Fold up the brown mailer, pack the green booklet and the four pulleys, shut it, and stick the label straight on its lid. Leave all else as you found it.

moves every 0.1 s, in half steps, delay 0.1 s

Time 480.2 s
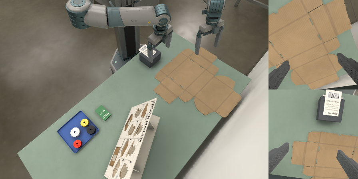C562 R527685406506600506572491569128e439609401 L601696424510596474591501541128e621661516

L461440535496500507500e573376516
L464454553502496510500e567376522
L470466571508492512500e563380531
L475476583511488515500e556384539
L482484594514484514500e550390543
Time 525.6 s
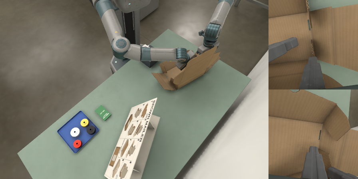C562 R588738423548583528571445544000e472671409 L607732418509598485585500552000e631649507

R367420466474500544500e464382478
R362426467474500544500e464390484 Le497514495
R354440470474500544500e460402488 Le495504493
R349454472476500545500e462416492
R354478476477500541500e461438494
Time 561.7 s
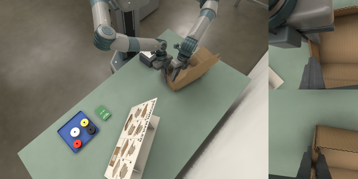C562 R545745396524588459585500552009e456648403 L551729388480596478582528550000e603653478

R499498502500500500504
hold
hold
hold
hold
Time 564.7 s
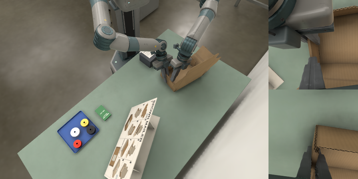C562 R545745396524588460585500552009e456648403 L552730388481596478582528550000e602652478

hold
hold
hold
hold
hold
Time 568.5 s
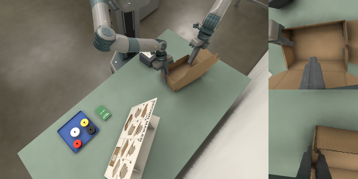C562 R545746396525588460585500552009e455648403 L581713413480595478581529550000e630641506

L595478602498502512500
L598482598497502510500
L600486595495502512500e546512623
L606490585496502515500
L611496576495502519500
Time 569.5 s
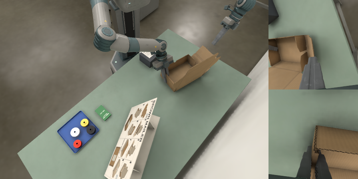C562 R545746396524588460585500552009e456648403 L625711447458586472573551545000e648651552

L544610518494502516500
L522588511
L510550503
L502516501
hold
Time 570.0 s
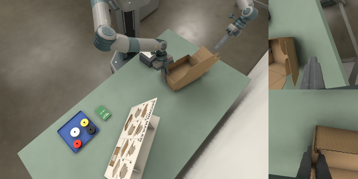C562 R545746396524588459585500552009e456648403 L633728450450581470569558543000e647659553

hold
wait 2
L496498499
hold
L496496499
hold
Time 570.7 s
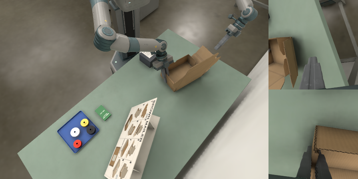C562 R545746396524588459585500552009e456648403 L633728450450581470569558543000e647659553

hold
L491540495494500511540
L482576490488500518540e491554485
L464584481481500529540
L447556470478498533524
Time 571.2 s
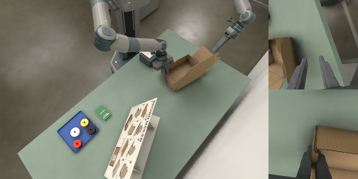C562 R545746396524588459585500552009e456648403 L631737449444576466564566540040e646665552

L429514457480498530500
L417488450485498521500
L405468443495500506500
L397458439505500491500e498470449
L393456435510500485500
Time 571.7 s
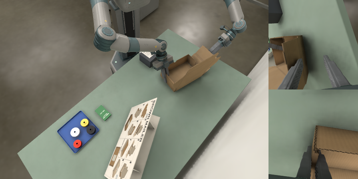C562 R545746396524588459585500552009e456648403 L617737440435565460555576534055e645672549

L393462435511500483500
L401476442511500480500
L411484448513500477500
L440490463510500482500
L462492480506500489500
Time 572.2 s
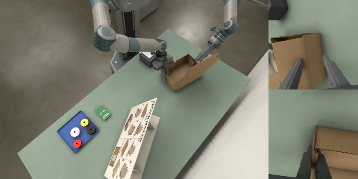C562 R545746396525588460585500552009e455648402 L597731428445577466565564541054e643662534

hold
hold
hold
hold
L491506498509500486473e493474471
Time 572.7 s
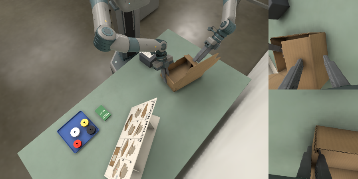C562 R545746396524588459585501552009e456648403 L595731427447578467566563541055e642661532

L490512497517500473500e485458446
L491518498526502459500e475442423
R500504503 L497520500528500456500e469444418
Re503504500 L499520502530500454500e461444411
L499520502528500453500
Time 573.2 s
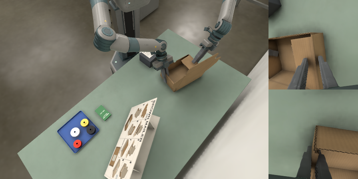C562 R545746396524588459585501552009e456648403 L594733426466591479578540548028e639651520

L499522502529500452500
L500526503529500452500
L502528504522500454500
L502532504511498458500
L503534503494498464500
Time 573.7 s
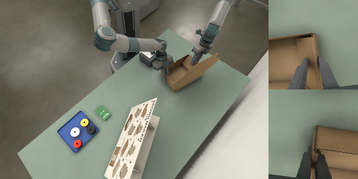C562 R545746396524588459585501552009e456648403 L594736426496600494585506552028e629643504

L503536503475498467500e495494493
L503534503463500470500e508498512
L502534504459500471500
L501532506458500473500
L501528506458500476500
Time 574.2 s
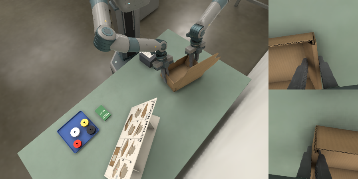C562 R545746396524588459585500552009e456648403 L594742426516596476585499553028e629642504

L499518504468500482500
hold
hold
L500502503498500499500
hold
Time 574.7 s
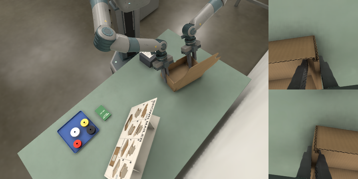C562 R545746396524588460585500552009e456648403 L594745426525588460585500553028e631647507

hold
hold
R500504503500500500515 L506500505501500498497
R498498506 L512500507501500498497
R489464520e493474499 L512498507501500498497
R478420536e481442498 L508496506501500498497
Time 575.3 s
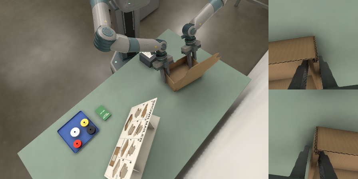C562 R545746396524588460585500552024e456649403 L594745426525588460585500553026e631647507

R471386551e473418498 L503496505501500498497
R476378555503500500500e477414502 L500496503501500498497
R514404543516498500500e496438505 L499498502501500498497
R559434525531496500500 L499498502501500498497
R599460509544494500500 L499500502501500498497
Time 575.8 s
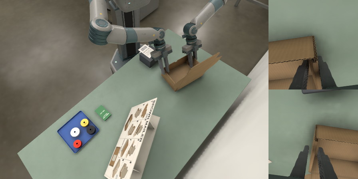C562 R542728404525589461585499552024e452635403 L596745427524588460585500553024e632647508

R621472504550494499500 L500500500501500498497
R627476503551494498500 L499500502501500498497
R630478506549494497500 L499498502501500498497
R629482516542496496500 L499498502501500498497
R631490530531496497500e620544539 L499498502501500498497
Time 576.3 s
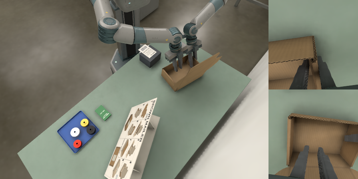C562 R564722405525596492583483552024e464638405 L596745427524588460585501553022e632646508

R631498545518498497500e630532550 L499498502501500498497
R629508557e628524559 L499498502501500498497
R621526563 L499498502501500498497
R608540560 L499498502501500498497
R575536544 L499498502500500497497
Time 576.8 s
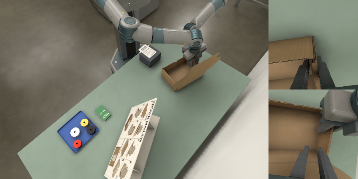C562 R593723414526596507582474551024e493646417 L596745427524588460585501553021e632646508

L499498502500500497497
R512506507498500499500 L497498500501500498497
R500500503 L497498500501500498497
L497498500501500498497
L499500502501500498497
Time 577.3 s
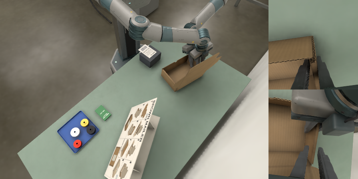C562 R600727418526596506582474551024e498648420 L596745427524588460585501553019e632647508

L499500502501500498497
R496498502 L499500502501500498497
R494496501 L497500503501500498497
L497500503501500498497
L497500503501500498497
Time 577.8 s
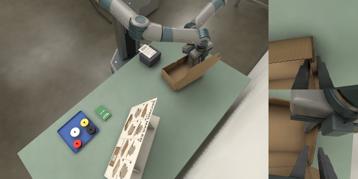C562 R600727418526596506582474551024e498648420 L596745427524588460585501553017e632647509

L499500502503500497497
L499500502503500497497
L499500502501500498497
L499500502501500498497
L499500502501500498497
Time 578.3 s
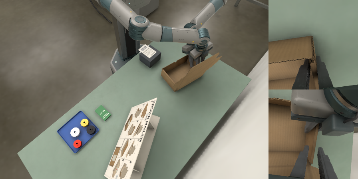C562 R600727418526596506582474551024e498648420 L596745427524588460585501553016e632647509

L499500502501500498497
L497500500501500498497
L497500500501500498497
L497500500501500498497
L497500500501500498497
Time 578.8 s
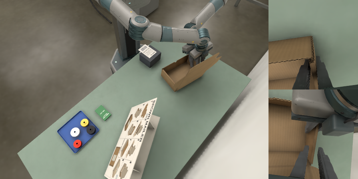C562 R600727418526596506582474551024e498648420 L596745427524588460585501553015e632647509

L497500500501500498497
L497500500501500498497
L497500500501500498497
L497500500501500498497
L497500500501500498497
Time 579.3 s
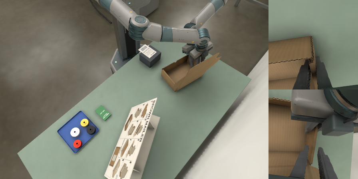C562 R600727418526596506582474551024e498648420 L596745427524589460585500553013e632647508

R497498500500500500476 L497498500500500500493
L497496500500500500494
hold
hold
hold
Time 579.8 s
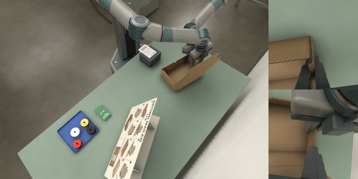C562 R600727418526596506582474551000e498648420 L596745427525589461585500553009e632647508

L497498500
hold
L497500500498500499500
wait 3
R496508502
R497518503
R496528502 L499504502
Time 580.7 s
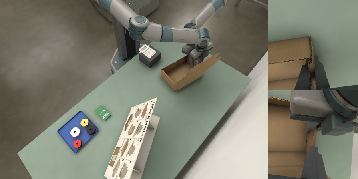C562 R600727418526596506582474551000e498649420 L596745427525588461585500553009e632647508

R497534500 L499510502
R494536498 L499514502e497508495
R494546498 L499520502
R494546498
R494544498
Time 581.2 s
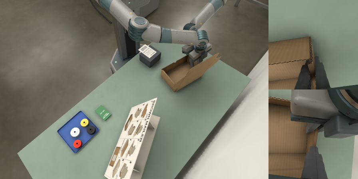C562 R600730418528596507582473551000e498651420 L596745427525588460585500553009e632647508

hold
hold
hold
hold
hold
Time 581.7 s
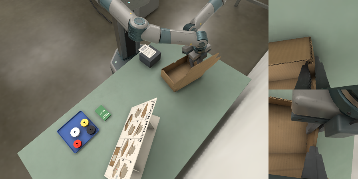C562 R600730418528596507582472550000e498652420 L596745427525588460585499553009e631647507

hold
L497508503500500500515
R496540499 L496496505
R497526500 L489466517
R496508499 L482426532e510450519
